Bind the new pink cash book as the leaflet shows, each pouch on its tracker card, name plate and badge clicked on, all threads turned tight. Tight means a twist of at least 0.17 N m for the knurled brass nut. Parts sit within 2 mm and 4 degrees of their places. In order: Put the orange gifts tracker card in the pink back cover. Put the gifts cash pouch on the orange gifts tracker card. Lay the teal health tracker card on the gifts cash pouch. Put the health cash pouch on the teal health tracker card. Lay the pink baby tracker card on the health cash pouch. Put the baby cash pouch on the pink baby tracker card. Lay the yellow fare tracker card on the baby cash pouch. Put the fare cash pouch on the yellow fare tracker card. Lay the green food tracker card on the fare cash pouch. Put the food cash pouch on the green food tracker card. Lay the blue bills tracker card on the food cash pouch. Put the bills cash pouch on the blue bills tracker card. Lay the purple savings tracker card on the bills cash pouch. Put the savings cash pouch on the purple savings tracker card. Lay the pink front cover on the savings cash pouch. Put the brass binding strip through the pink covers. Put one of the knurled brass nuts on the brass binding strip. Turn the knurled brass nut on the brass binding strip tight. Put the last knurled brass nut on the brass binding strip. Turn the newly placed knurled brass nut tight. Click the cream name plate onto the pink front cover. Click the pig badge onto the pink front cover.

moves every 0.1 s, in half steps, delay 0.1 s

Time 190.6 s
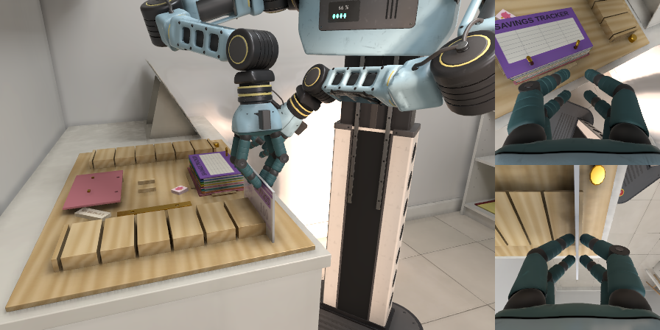C520 R502562395504599487596500529005t519490631i519511631m481510631r481489632e453492461 L505566459438572533521475594019t519518631i519482631m481482631r481518631e579516377

Rt500501500i500497500m500499500r500503500
Rt500514492i500478487m500477487r500523487
Rt500527481i500461468m500460467r500540468
Rt500535470i500453449m500452448r500547448
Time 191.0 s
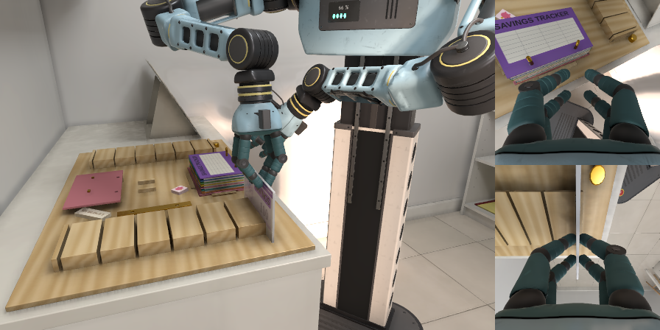C520 R502562395504599487596500529000t519492631i519508632m481508632r481492632e453492461 L505566459438572533521475594019t519518631i519482631m481482631r481518631e579516377

Rt500534472i500454451m500454450r500546450
Rm500454450
Rr500545451
R502492501t500533473
R502480501
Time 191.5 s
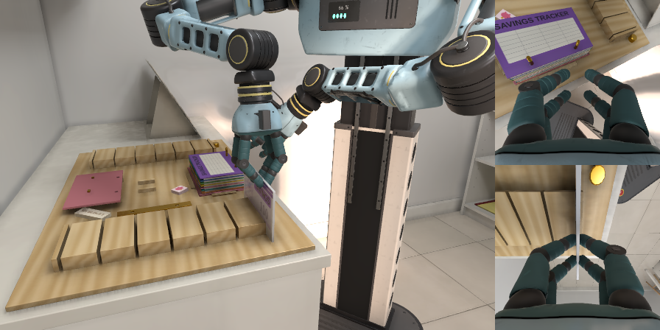C520 R502562395504599487596500529000t519494630i519507631m481506631r481494631e453492461 L505566459438572533521475594019t519518631i519482631m481482631r481518631e579516377

R502454501
R502422501
R496406509502502494500e487458512
R484406524507502481500
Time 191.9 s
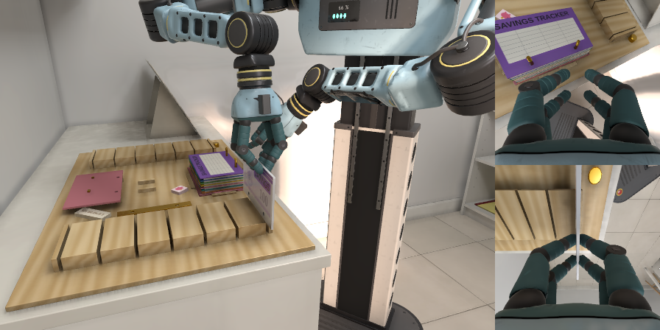C520 R501551395505599487596499529000t519494630i519507631m481506631r481494631e452488462 L505566459438571533521475594019t519518631i519482631m481482631r481518631e579516377

R474428541510500469500t499533474
R463458552513500460500
R458488559513500454500
R455508562514500452500
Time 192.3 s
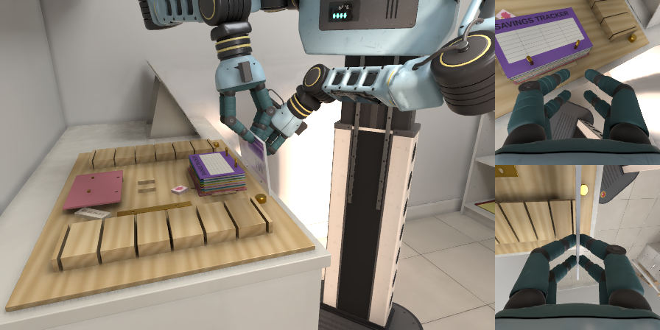C520 R497543402521597492594482528000t518494630i519507631m481506631r481494631e449484471 L505566459438571533521475594019t519518631i519482631m481482631r481518631e579516377

R457518563514500452500
R458520561516500453500
R458522561516500453500
R458522561513500454500
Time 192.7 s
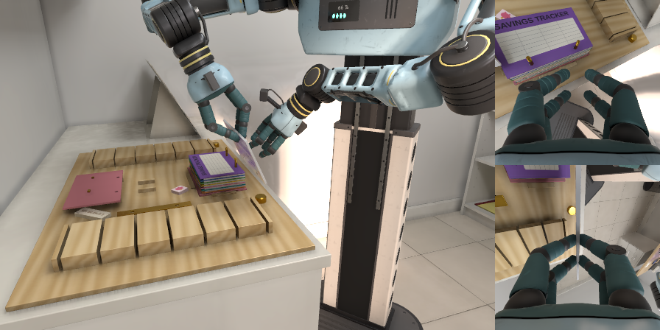C520 R489546414551586501584451525000t518494630i519507631m481506631r481494631e448486487 L505566459438571533521475594019t519518631i519482631m481482631r481518631e579516377

R457522563513500454500
R458522561513500454500
R458522561516500453500
R459524562516500453500
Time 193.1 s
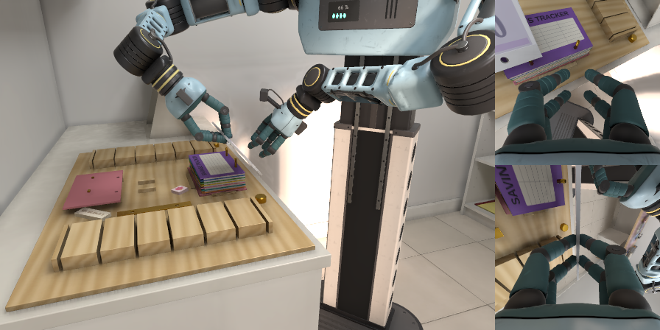C520 R482549424572569507567428520000t518494630i519507631m481506631r481494631e449488493 L505566459438572533521475594019t519518631i519482631m481482631r481518631e579516377

R459524562513500454500
R459524562513500454500t500532475
R459524562513498454500
R461524562515498454500
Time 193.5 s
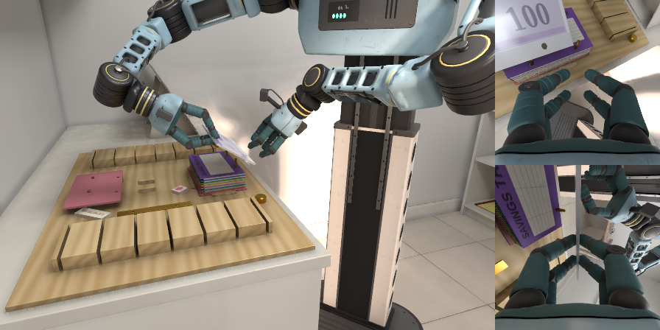C520 R476552433587549511548413514000t519494630i519507631m481506631r481494631e449491493 L505566459438572533521475594019t519518631i519482631m481482631r481518631e579516377

R464530561515498456500
R466540556514500458500
R474546546511500466500
R485544528
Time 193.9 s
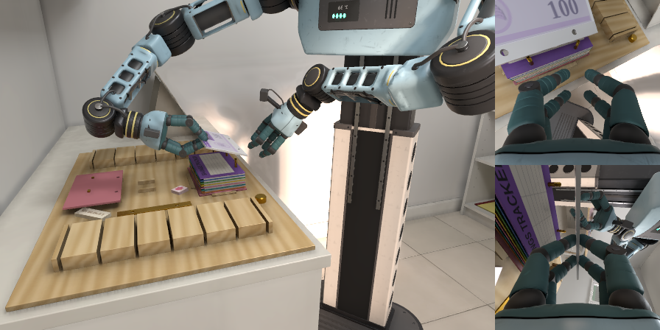C520 R469558444597522513521402506000t519494630i519507631m481506631r481494631e452500486 L504566459438572533521475594019t519518631i519482631m481482631r481518631e579516377

R496534516504498491500
R502520505
hold
hold
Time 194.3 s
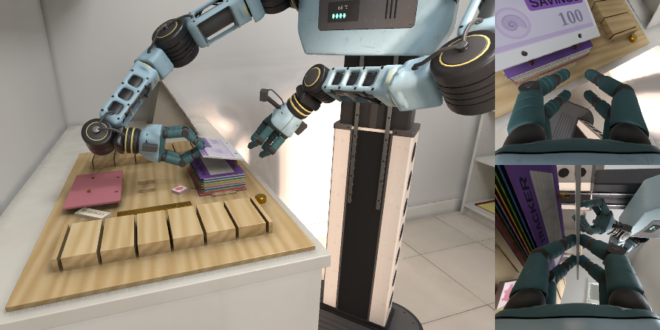C520 R468563445598517514516401505000t519494630i519507631m481506631r481494631e454504482 L505566459438572533521475594019t519518631i519482631m481482631r481518631e579516377

hold
hold
R502500501500500500500
R501504503501500498500
R500508504500502496500e503506480
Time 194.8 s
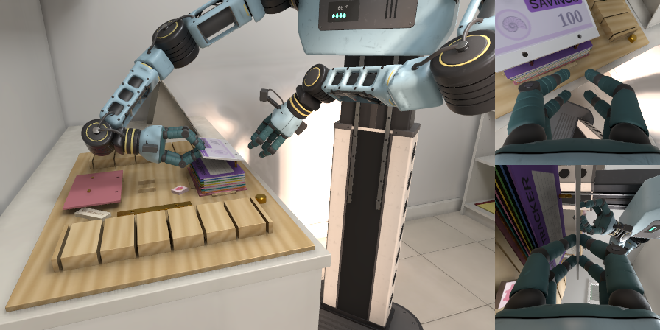C520 R468563445597517514517402505000t519494630i519507631m481506631r481494631e454505482 L504566459438572533521475594019t519518631i519482631m481482631r481518631e579516377

R500510504500502496500e503504475
R501510503e502502473
R502510501e502504477
R504508501499500504500e499496491
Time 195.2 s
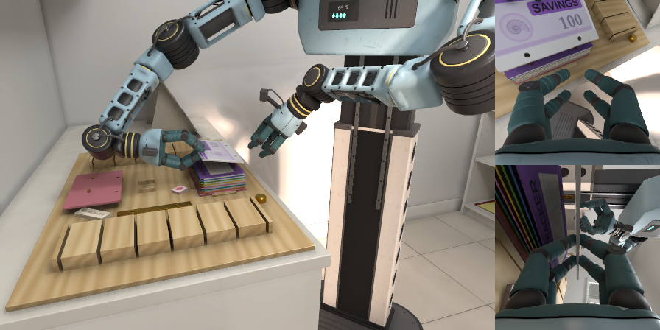C520 R467565446598515514514401505000t519494630i519507631m481506631r481494631e454505478 L504566459438572533521475594019t519518631i519482631m481482631r481518631e579516377

R504504501497500514500
R504500501495500519500
R506498502494500521500
R504498501494500517500t500532476i500455450m500454449
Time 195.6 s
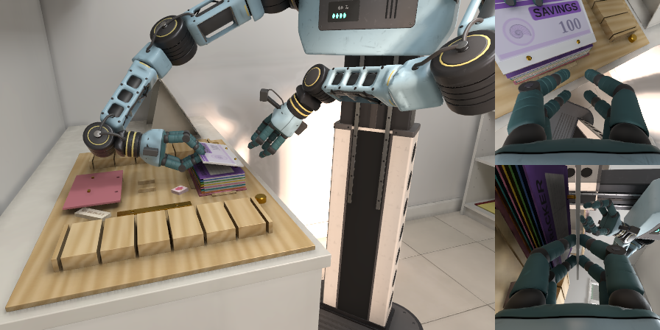C520 R468566446597522513521402507000t519494630i519507631m481506631r481494631e453503480 L505566459438571533521475594019t519518631i519482631m481482631r481518631e579516377

R504498500496500511500
hold
hold
hold
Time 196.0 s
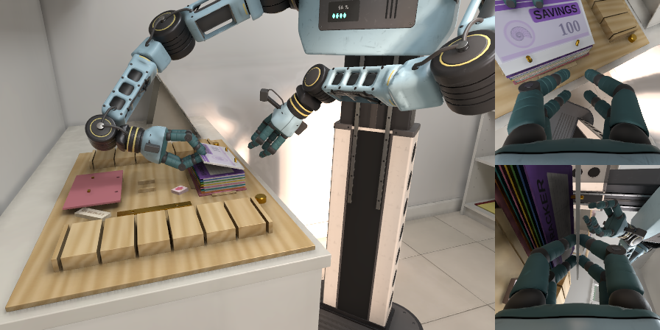C520 R468566446595528513527404509000t519494630i519507631m481506631r481494631e452500484 L505566459438572533521475594019t519518631i519482631m481482631r481518631e579516377

hold
R502498501498500510500t500518490i500471480m500470479r500529480
R504496501495500519500t499500500i500501500m500499500r500499500
R506496502492498531500t500498500i500502500m500502500r500498500
R506494502489498541500t500496500i500504500m500504500r500496500
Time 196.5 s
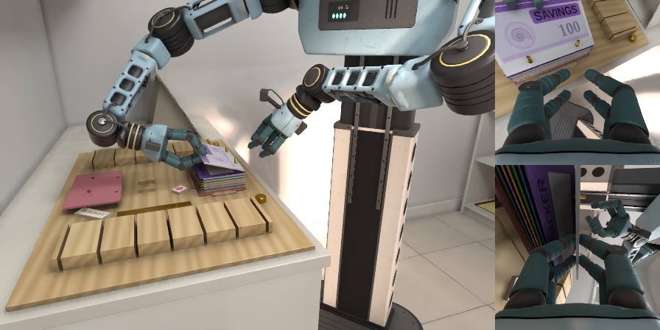C520 R468566446593534512533406510000t519493630i519508631m481507631r481492631e451498485 L504566459438571533521475594019t519518631i519482631m481482631r481518631e579516377

R500496500486498548500t500493499i500506499m500508499r500493499
R491496496485500550500t500492500i500507499m500508499r500493499
R471498491486500548500t500495501i500505500m500505500r500495500
R452500486489500545500r500498500
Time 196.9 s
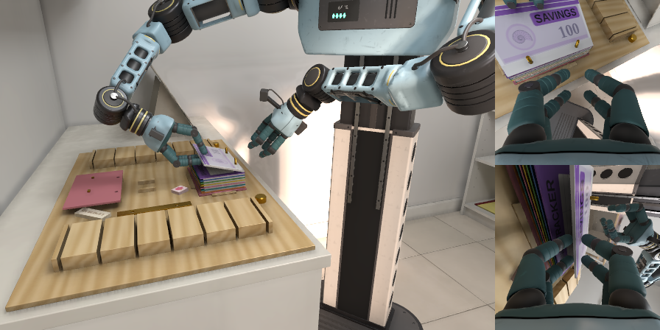C520 R467566446581558510556419517013t519485630i519514630m481515631r481485631e449490495 L505566459438571533521475594019t519518631i519482631m481482631r481518631e579516377

R428504481491498546500
R408506478493498547500
R395508477492496548500
R390508475493496551500
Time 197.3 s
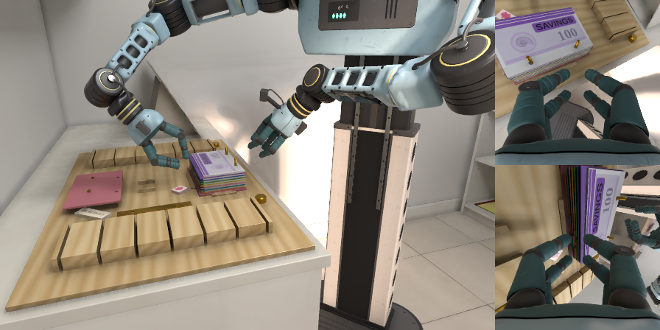C520 R454568443563577507575437521016t519484631i519516631m481516631r481484631e449486498 L504566459438572533521475594019t519518631i519482631m481482631r481518631e579516377

R388510474493496553500
R386510474492496555500
R386512474492496555500
R386512474492498555500
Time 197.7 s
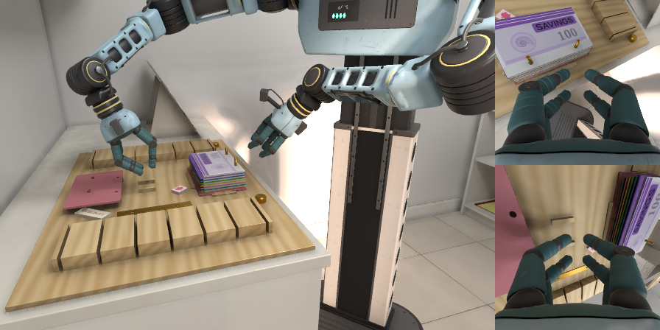C520 R434570438538593504589463526016t519484631i519516631m481516631r481484631e448485496 L505566459438572533521475594019t519518631i519482631m481482631r481518631e579516377

R392512476493498553500
R400510477494498549500
R419508482496498539500
R443506487498498529500
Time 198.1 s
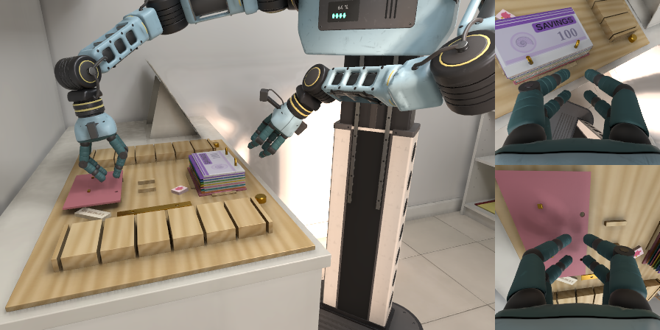C520 R414573434507600501596493528016t519484631i519516631m481516631r481484631e448485492 L504566459438572533521475594019t519518631i519482631m481482631r481518631e579516377

R469502492
hold
R498498499499500504500
hold
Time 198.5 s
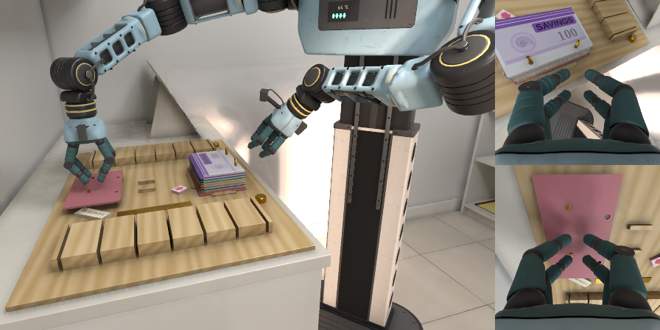C520 R409573433501600500596499528016t519484631i519516631m481516631r481484631e448486490 L504566459438572533521475594019t519518631i519482631m481482631r481518631e579516377

hold
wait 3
R503498503
hold
hold
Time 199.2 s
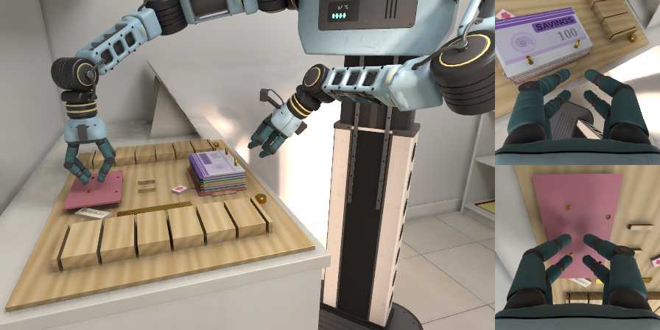C520 R409573433500600500596500528016t519484631i519516631m481516631r481484631e448486491 L504566459438572533521475594019t519518631i519482631m481482631r481518631e579516377

hold
Rm500501500
Rt500488503i500512503m500512503r500488503
Rt500461503i500539503m500539503r500461503
Rt500439492i500564491m500564491r500436491
Rt500436480i500567480m500567480r500433480
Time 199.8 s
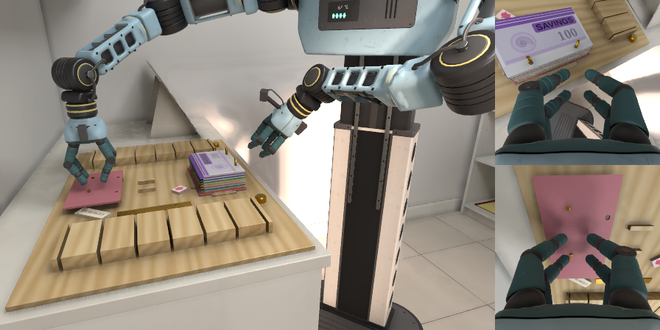C520 R409573433500600500596500528058t519461636i519536635m481536635r481464635e448486491 L504566459438572533521475594019t519518631i519482631m481482631r481518631e579516377

Rt500456478i500548478m500548478r500452478
hold
hold
hold
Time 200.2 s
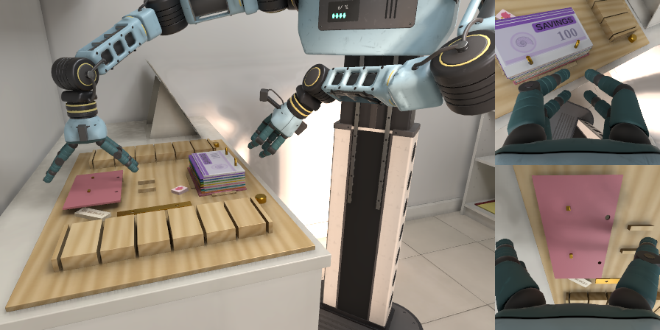C520 R409573433500600500596500528112t519408615i519591616m481591616r481409616e448486491 L505566459438572533521475594019t519518631i519482631m481482631r481518631e579516377

Rt500507504i500495503m500495503r500505503
R504502501t500513509i500487508m500487508r500513508
R504506500t500513508
R504510500t500511507i500489506m500489506r500511506
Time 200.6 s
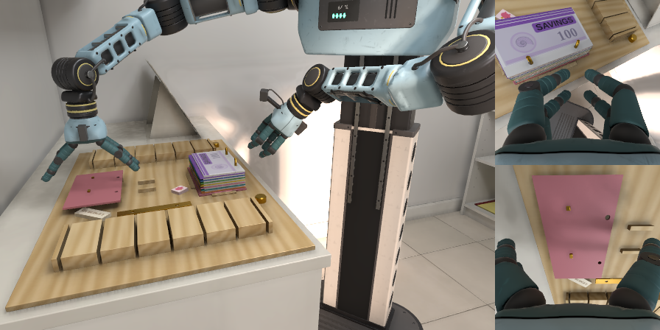C520 R409574433500600500596500528112t519416620i519587619m481586619r481413619e448486491 L505566459438572533521475594019t519518631i519482631m481482631r481518631e579516377

R504510500t500504502i500491506m500491506r500509506
R504510501t500504503i500496503m500496503r500504503
R504510501t500501501i500499501m500498501r500501501
R504510501t500512505i500485506m500485506r500515506
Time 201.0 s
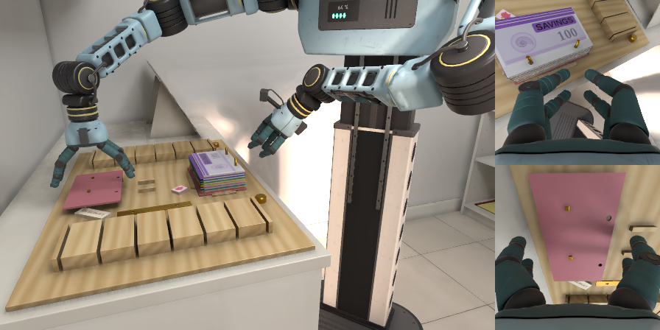C520 R410575433500600500596500528112t519423624i519578624m481577624r481422624e448486490 L504566459438572533521475594019t519518631i519482631m481482631r481518631e579516377

R502510501t500502501i500496502m500495502r500505502
R502510501t500499500i500499501m500500501r500501501
R502510501m500505498
R504510501t500498499
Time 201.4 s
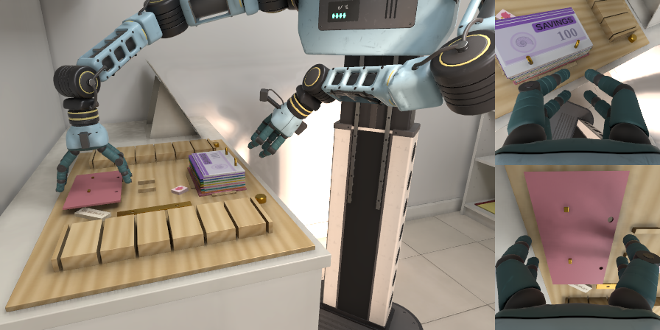C520 R410578433500600500596500528112t519426626i519573627m481573627r481428627e448487489 L505566459438572533521475594019t519518631i519482631m481482631r481518631e579516377

R504510501
hold
hold
hold
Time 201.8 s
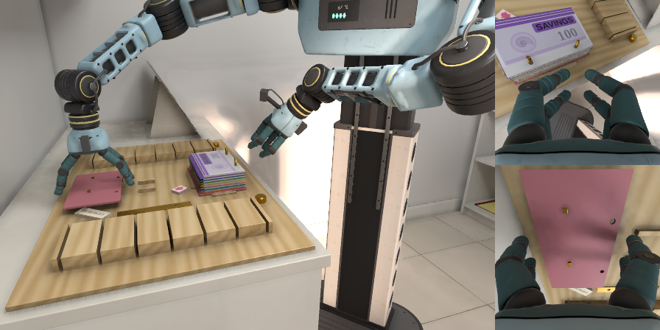C520 R410579433500600500596500528112t519425626i519575626m481575626r481425626e448488489 L504566459438572533521475594019t519518631i519482631m481482631r481518631e579516377

hold
Rt500504503i500494504m500496503r500506504
hold
Rt500505503i500494504m500495503r500507504
Rt500506503i500492502m500494503r500508502
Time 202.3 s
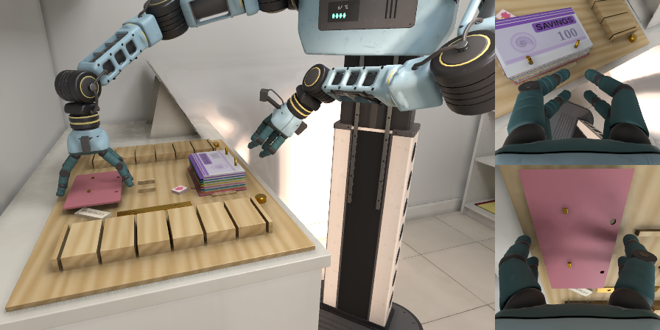C520 R410579433500600500596500528112t519429629i519570630m481571628r481430629e448488489 L504566459438572533521475594019t519518631i519482631m481482631r481518631e579516377

Rt500506503i500492502m500494503r500508502
Rt500505502i500493501m500495502
Rt500505500i500494500m500496501r500506500
Rt500505500i500495500m500495501r500505500
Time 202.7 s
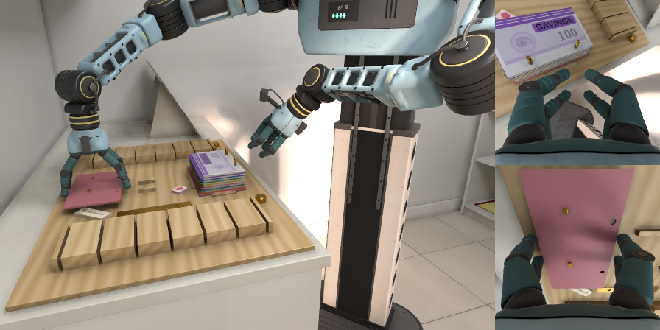C520 R410579433500600500596500528111t519435631i519562631m481566631r481437631e448488489 L504566459438572533521475594019t519518631i519482631m481482631r481518631e579516377

Rt500505500i500501500m500494500r500499500
Rt500502500m500495500r500499500
Ri500496501m500499500r500504501
Rt500510502i500482503m500486504r500518503
